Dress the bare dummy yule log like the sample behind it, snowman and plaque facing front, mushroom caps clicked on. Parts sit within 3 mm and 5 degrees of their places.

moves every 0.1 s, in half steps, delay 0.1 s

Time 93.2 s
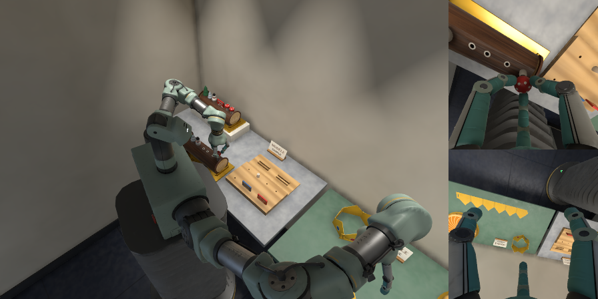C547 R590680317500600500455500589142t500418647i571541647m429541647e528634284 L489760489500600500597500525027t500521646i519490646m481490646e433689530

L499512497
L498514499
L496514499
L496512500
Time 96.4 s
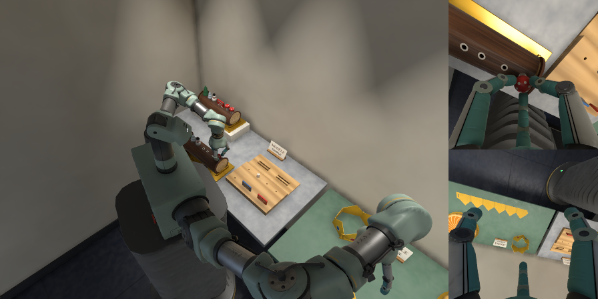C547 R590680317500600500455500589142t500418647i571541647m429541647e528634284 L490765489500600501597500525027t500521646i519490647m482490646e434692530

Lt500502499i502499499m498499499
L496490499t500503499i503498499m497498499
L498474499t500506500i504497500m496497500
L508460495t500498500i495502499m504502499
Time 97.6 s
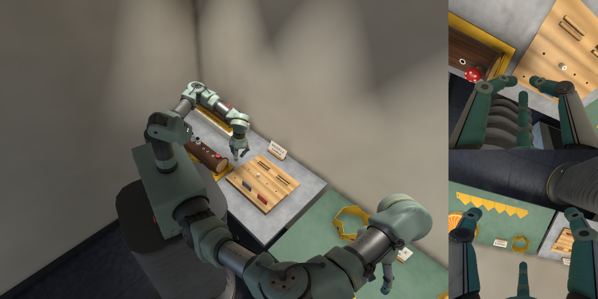C547 R590680317500600500455500589142t500418647i571541647m429541647e528634284 L518758479499600500597501523025t500521647i518490646m483490646e462690525

L633554453501504498500
L610566462
L576570473
L544564484501502498500
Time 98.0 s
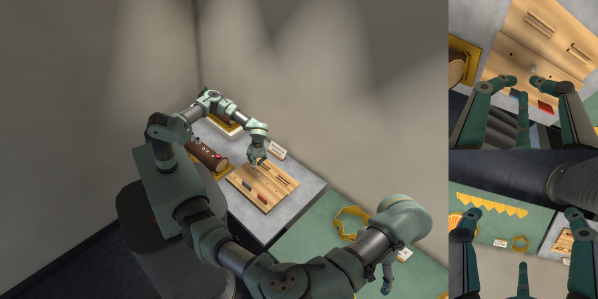C547 R590680317500600500455500589142t500418647i571541647m429541647e528634284 L539767472499600500598501521025t500521647i518490646m482490646e482695514

L519548494
L504530500
L497516501
hold
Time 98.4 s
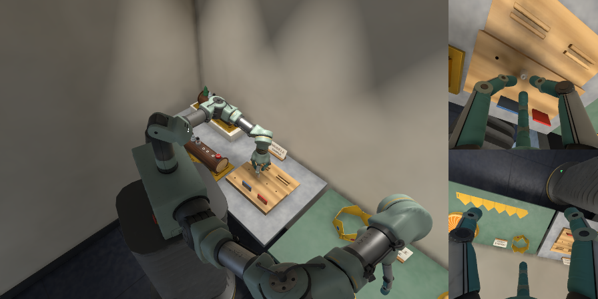C547 R590680317500600500455500589142t500418647i571541647m429541647e528634284 L544775471499600500598501521025t500521647i518490646m482490646e486700509

L498502499
hold
hold
hold
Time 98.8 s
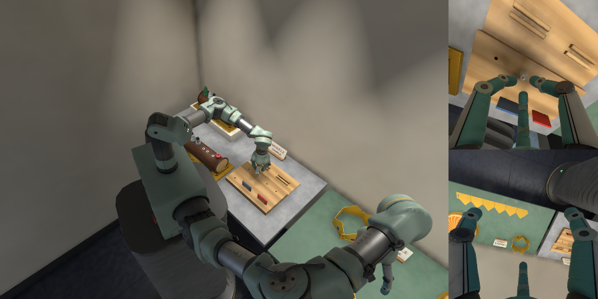C547 R590680317500600500455500589142t500418647i571541647m429541647e528634284 L544775471499600500598501521025t500521647i518490646m482490646e487701509

hold
hold
hold
L495498502
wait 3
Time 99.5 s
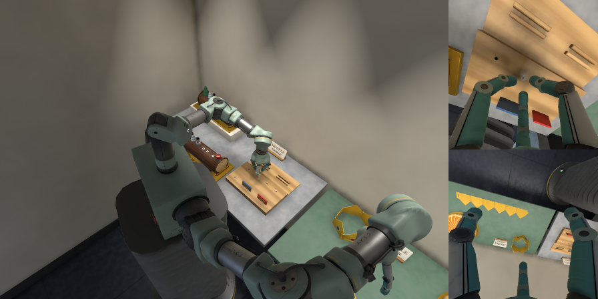C547 R590680317500600500455500589142t500418647i571541647m429541647e528634284 L544775471500600500598500521025t500521647i518490646m482490646e486701509

L497512501
L497528501
L497542501
L497544501t500496500i497502500m503501500
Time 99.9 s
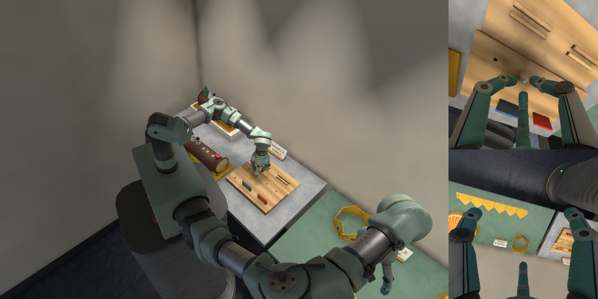C547 R590680317500600500455500589142t500418647i571541647m429541647e528634284 L544778471500600500598501521025t500521647i518490646m482490646e486702509

L497536501t500495500i496502500m503502500
L497526501t500495500i496502500m504502500
L497514501t500495500i496502500m504502500
Lt500495500i496502500m504502500
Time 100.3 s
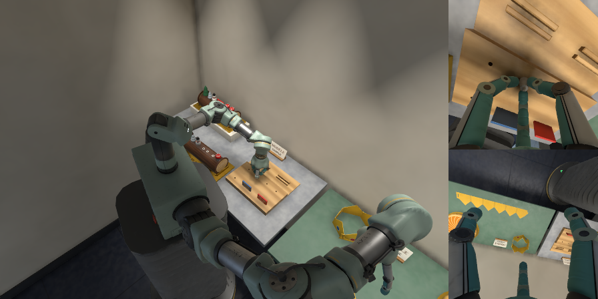C547 R590680317500600500455500589142t500418647i571541647m429541647e528634284 L544784471499600500598501521017t500516647i515492646m486492646e486706508

Lt500495500i496502500m504502500
Lt500501500i496503500m499500500
Lt500497499i498502499m502502499
Lt500493496i493504496m507505496
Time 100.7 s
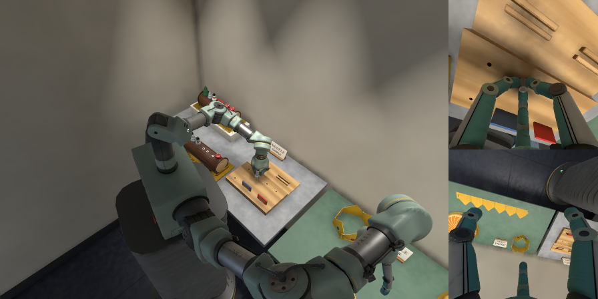C547 R590680317500600500455500589142t500418647i571541647m429541647e528634284 L544785471500600500598500521013t500514647i512493647m487492647e486707508

Lt500489495i490505494m512507494
Lt500491496i492504495m509505495
hold
hold
L496482500t500493497
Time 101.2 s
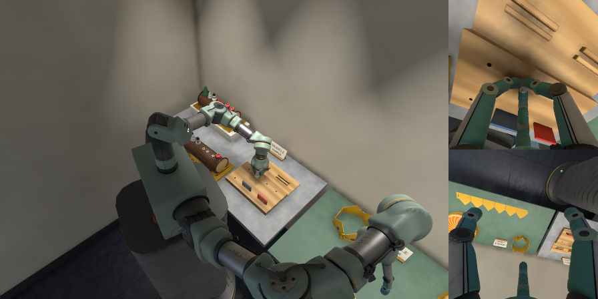C547 R590680317500600500455500589142t500418647i571541647m429541647e528634284 L544785471500600500598500521011t500512647i511493646m488492646e486707508

L496464500
L493434502
L483412506
L453392519499498497500
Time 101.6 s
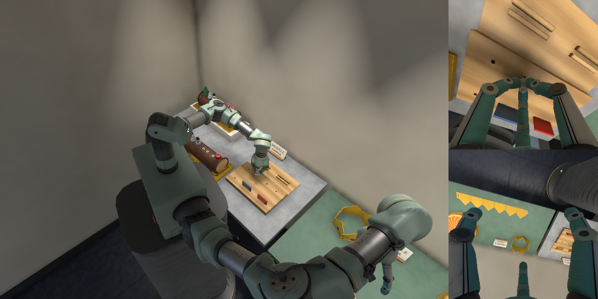C547 R590680317500600500455500589142t500418647i571541647m429541647e528634284 L543779471500600500598500521011t500513647i511493646m488492646e486704509

L420386532
L386394547500496500500
L365408554t500491496i491505495m510507495
L352426560499496502500t500490495i490506494m511507494
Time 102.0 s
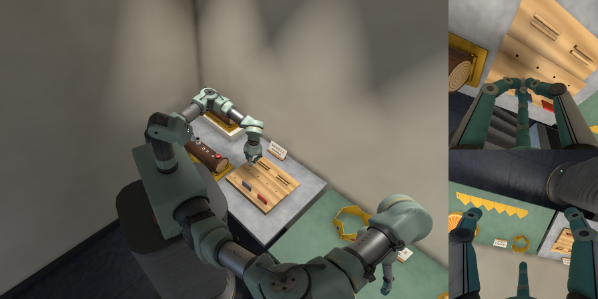C547 R590680317500600500455500589142t500418647i571541647m429541647e528634284 L531762476501600500598499522011t500512647i511493646m488492646e477694517

L345440562i489507494m512508493
L342456563500496500500
L339470564
L342488563500496500500
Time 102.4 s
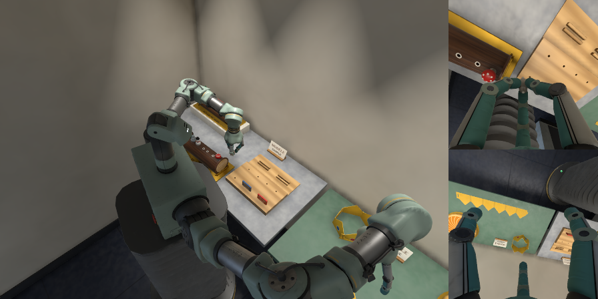C547 R590680317500600500455500589142t500418647i571541647m429541647e528634284 L507752486501600500597499524010t500512647i511494646m488492646e453687527

L350508557
L383532544t500491496i491505495m511507494
L420548530t500493496i493504496m509506495
L458548516
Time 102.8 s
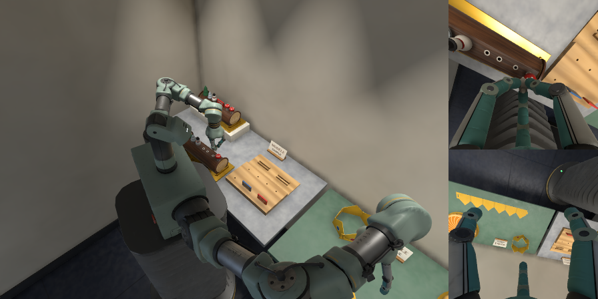C547 R589680317500600500455500589142t500418647i571541647m429541647e528634284 L485754495501600500597499525010t500512647i511493646m488492646e425687530

L483538506
L495522502t500493497
L498512499
hold
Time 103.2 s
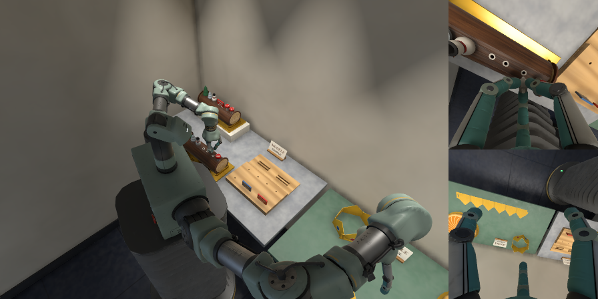C547 R590680317500600500455500589142t500418647i571541647m429541647e528634284 L481761497501600500597499525011t500513646i511493646m488492646e419689529

hold
L496500499
hold
hold
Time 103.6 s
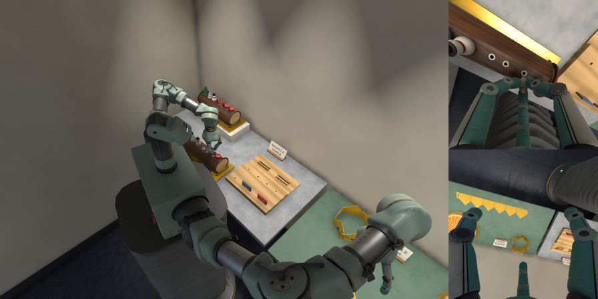C547 R589680317500600500455500589142t500418647i571541647m429541647e528634284 L481761497501600500597499525011t500513647i511493646m488492646e420689529

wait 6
L499498497
hold
hold
L498498499
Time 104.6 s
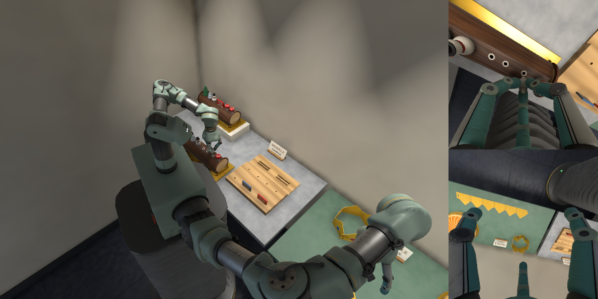C547 R589680317500600500455500589142t500418647i571541647m429541647e528634284 L481761496501600500597499525011t500513647i511493646m488492646e420690529

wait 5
L498500499
L500504500
L500510500501498503500
L502512501
L500512500
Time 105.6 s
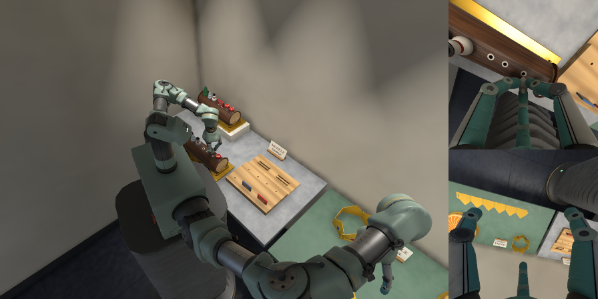C547 R589680317500600500455500589142t500418647i571541647m429541647e528634284 L481762497501600500597499525011t500513647i511493646m488492646e420690530

L500512500
L498512499
L498512499
L497510501
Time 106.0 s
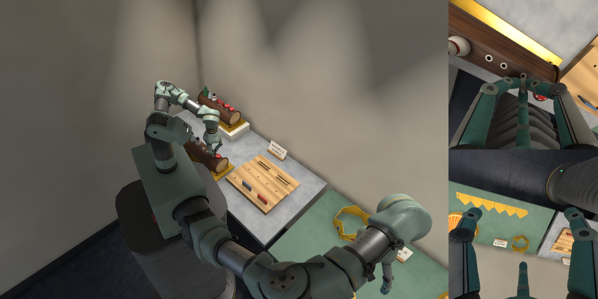C547 R590680317500600500455500589142t500418647i571541647m429541647e528634284 L482764497500600500597500526011t500513647i511493646m488492646e422691530

L497508501
L498506499
L498508499
L498510499e506496502
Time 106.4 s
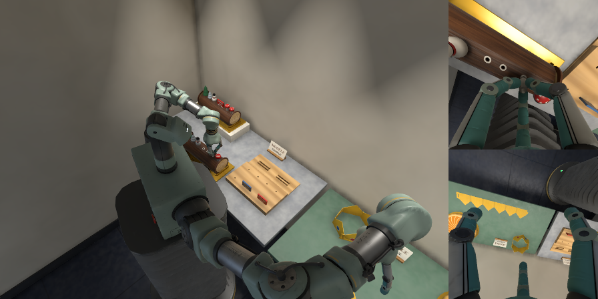C547 R589680317500600500455500589142t500418647i571541647m429541647e528634284 L482766497500600500597500526011t500513647i511493646m488492646e422692530

L498512499
L498512499
L498512499
L498512499
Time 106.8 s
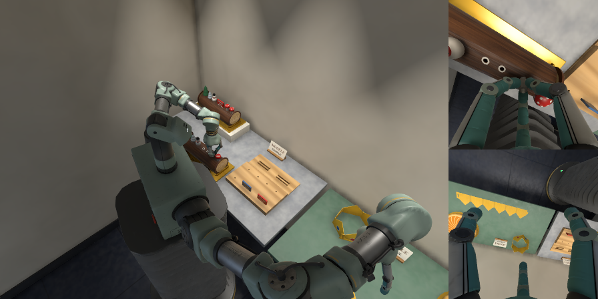C547 R589680317500600500455500589142t500418647i571541647m429541647e528634284 L482768497500600500597500526011t500513647i511493646m488492646e422691530

hold
hold
hold
Lt499494497i494504497m508506496
